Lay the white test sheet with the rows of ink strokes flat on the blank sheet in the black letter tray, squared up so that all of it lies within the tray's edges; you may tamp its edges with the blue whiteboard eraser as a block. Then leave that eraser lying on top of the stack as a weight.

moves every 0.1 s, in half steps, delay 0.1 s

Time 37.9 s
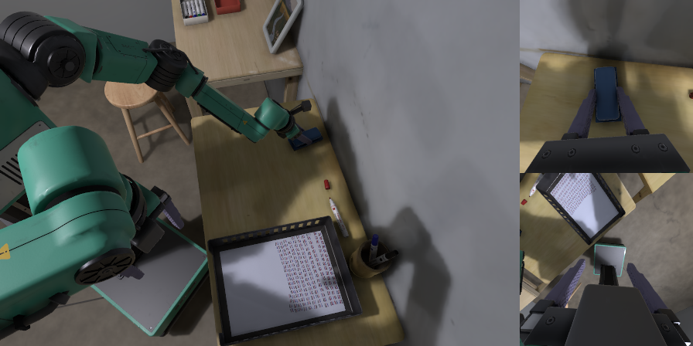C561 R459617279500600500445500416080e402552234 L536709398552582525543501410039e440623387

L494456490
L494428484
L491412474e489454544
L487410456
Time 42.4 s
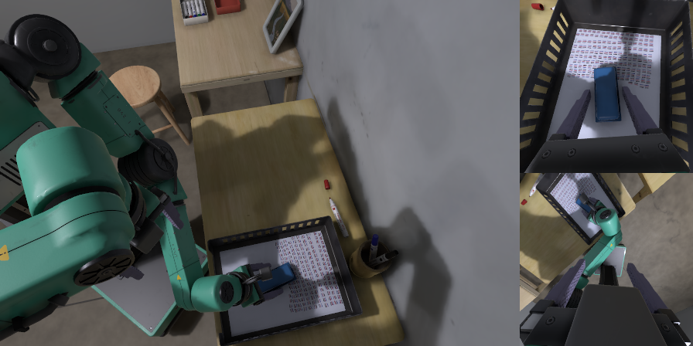C561 R459616279500600500445500416080e402552235 L507708283553581525543500410060e440632327

L496472500
L492448500
L490426498
L492412508502500500500
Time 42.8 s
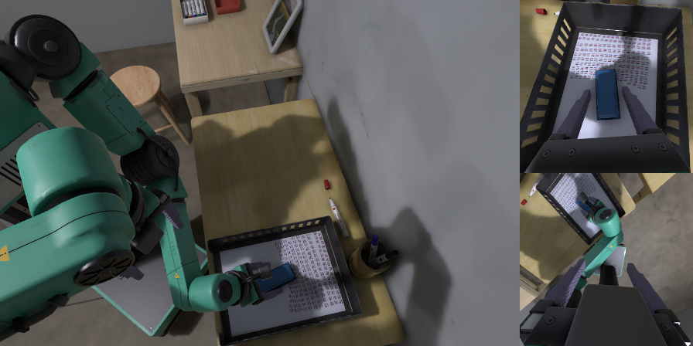C561 R459616279500600500445500416080e402552235 L506700282553581525543500410060e441634332

L497408524
L505416548502500500506
L514434572
L518450584500500500507
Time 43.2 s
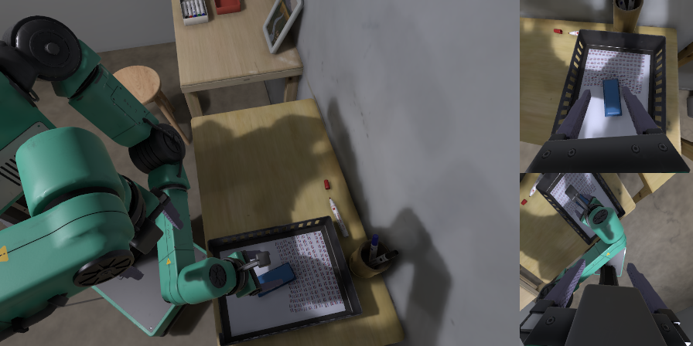C561 R459616279500600500445500416080e402552235 L507683289553581525542500409066e444635343

L520460585
L516468572
L511476552
L507486530
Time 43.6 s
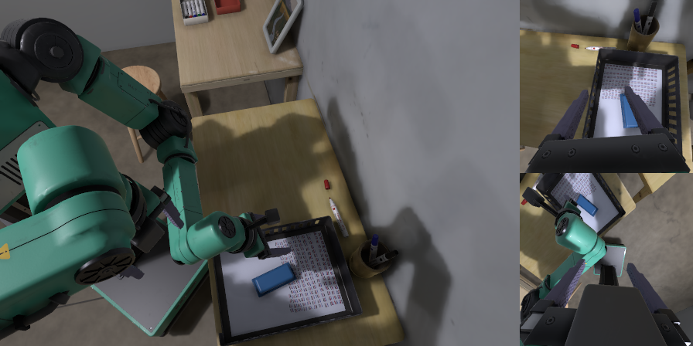C561 R459616279500600500445500416080e402552235 L511675305553582524542500409069e445634356

hold
hold
hold
hold
